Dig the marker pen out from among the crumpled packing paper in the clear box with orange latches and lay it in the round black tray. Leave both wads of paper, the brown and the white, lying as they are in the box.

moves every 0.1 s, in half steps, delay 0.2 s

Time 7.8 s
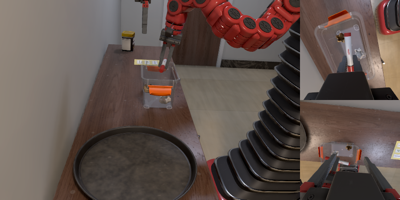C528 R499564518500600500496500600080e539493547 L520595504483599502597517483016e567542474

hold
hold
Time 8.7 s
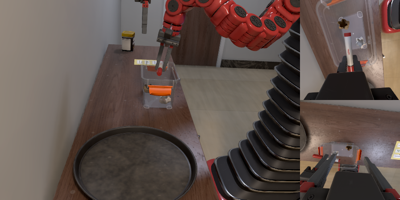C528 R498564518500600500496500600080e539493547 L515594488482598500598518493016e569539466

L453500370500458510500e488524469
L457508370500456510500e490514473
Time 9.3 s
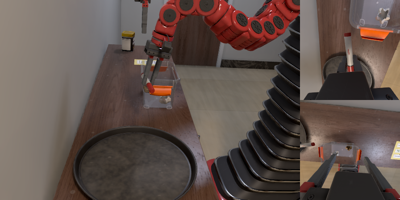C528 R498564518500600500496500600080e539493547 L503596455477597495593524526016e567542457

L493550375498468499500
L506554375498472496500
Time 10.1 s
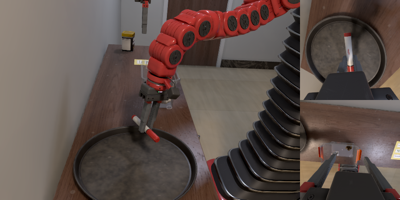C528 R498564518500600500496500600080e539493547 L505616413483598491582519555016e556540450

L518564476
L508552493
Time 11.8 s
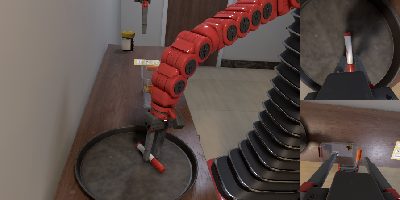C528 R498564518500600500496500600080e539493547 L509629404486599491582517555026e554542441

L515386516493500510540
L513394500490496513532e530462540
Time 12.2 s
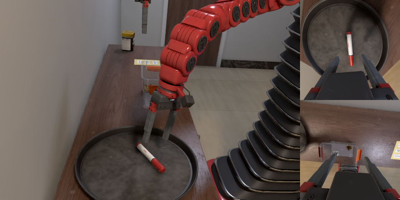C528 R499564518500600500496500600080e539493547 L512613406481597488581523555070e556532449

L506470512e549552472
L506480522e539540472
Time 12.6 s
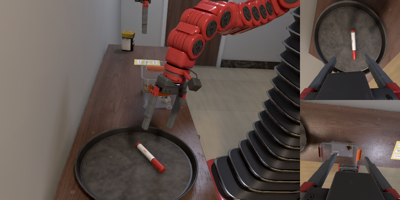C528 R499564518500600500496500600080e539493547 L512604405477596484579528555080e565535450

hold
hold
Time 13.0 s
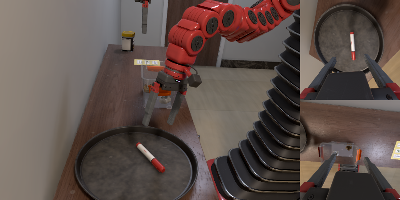C528 R498564519500600500496500600080e539493547 L512602407477596485580528554080e569538447

hold
hold
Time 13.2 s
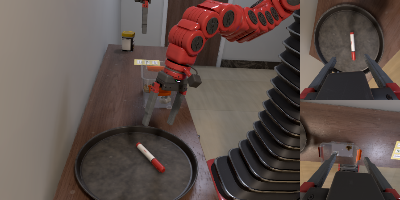C528 R498564518500600500496500600080e539493547 L512602407477596485580528554080e569538446

hold
hold
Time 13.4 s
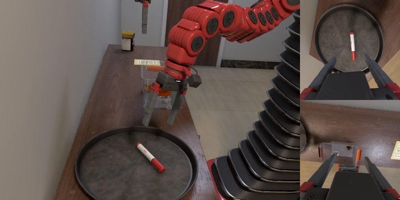C528 R498564518500600500496500600080e539493547 L512602407477596485580528554080e569538446

hold
hold
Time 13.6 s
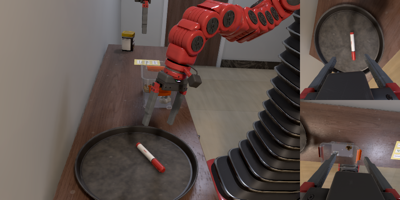C528 R498564518500600500496500600080e539493547 L512602407477596485580528554080e569538446

hold
hold
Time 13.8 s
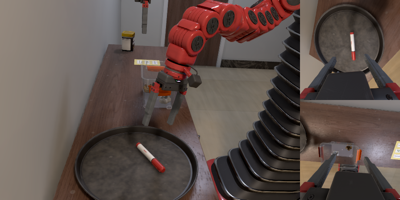C528 R498564518500600500496500600080e539493547 L512602407477596485580528554080e569538446

done
